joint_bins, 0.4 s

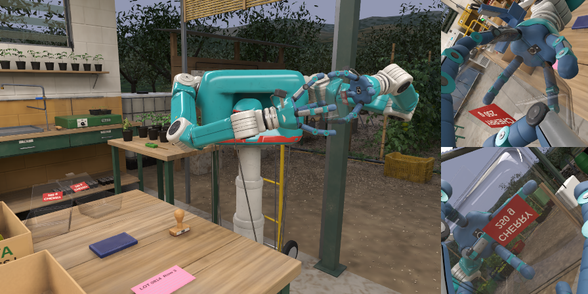R joints 59 8 -33 66 131 -34 99, 560 133 392, 16 95 25, 4 25 -97, 126, tips 0 -75 122, 72 0 123, 0 72 123, -72 0 123. L joints 49 62 -30 102 -61 41 -136, 534 171 409, 39 -90 -22, -92 -36 -14, 61, tips 0 -23 88, 60 0 127, 0 -97 107, -61 0 126. Torso joints 581. Camera 1351 -146 451, -98 1 -21, 1 100 0

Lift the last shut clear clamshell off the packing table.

128 128 128 128 128 128 128 238 128 134 129 123 128 128 128 124 128 133 128 128 128 128 128 128 128 128 128 123 128 128 128 128 128 128 128 128 128 128 128 128 128
